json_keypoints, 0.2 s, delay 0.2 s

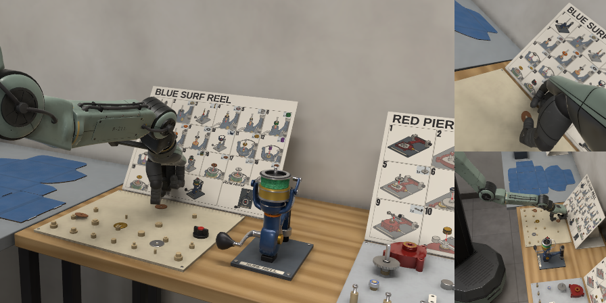R 538 471 17, 1 2 -100, 41 91 2, 14, tips 22 33 129, 23 80 131, 8 52 90, -13 48 79. Base. Camera 360 -660 440, 28 93 -25, 96 -28 5
{"arm": {"points": [536.7, 468.1, 137.0, 530.6, 455.0, 16.7, 544.5, 486.4, 17.5], "thumb": [21.8, 32.6, 128.6], "index": [23.2, 79.6, 130.7], "middle": [7.8, 52.5, 89.5], "ring": [-13.4, 48.4, 79.4]}, "base": [0.0, 0.0, 0.000]}

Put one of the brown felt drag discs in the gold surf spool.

{"arm": {"points": [534.7, 463.8, 116.9, 531.4, 455.2, -4.0, 545.3, 486.6, -1.7], "thumb": [22.2, 33.2, 129.2], "index": [23.2, 79.4, 130.7], "middle": [7.8, 52.7, 89.4], "ring": [-13.4, 48.5, 80.0]}, "base": [0.1, 0.0, 0.000]}
